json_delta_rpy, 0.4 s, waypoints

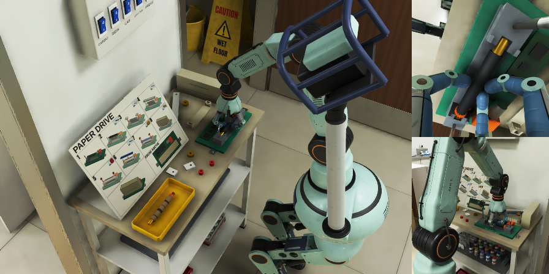R 348 -83 27, 0 1 -100, 98 -22 0, 18, tips 0 -24 133, 11 9 130, -9 9 131. Base. Camera -7 1120 1272, 24 -65 -72, -94 -34 0

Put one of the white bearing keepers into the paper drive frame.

{"arm": {"position": {"x": 3.4, "y": 8.4, "z": 42.6}, "rotation": {"roll": -0.5, "pitch": -0.2, "yaw": 0.0}, "grip": 0.28, "thumb": {"thumb_x": 0.0, "thumb_y": -3.9, "thumb_z": -0.9}, "index": {"index_x": 11.6, "index_y": 5.0, "index_z": 1.5}, "middle": {"middle_x": -14.9, "middle_y": 4.9, "middle_z": 1.0}}}
